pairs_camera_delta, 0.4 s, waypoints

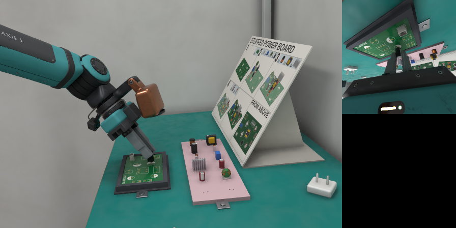R -54 88 743, 63 77 10, 23 -30 93, 15. Camera 344, -8 -95 -29

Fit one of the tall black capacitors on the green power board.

position x=+1 y=+7 z=+2 rotation rx=+0.0 ry=+0.2 rz=+0.1 grip=-6
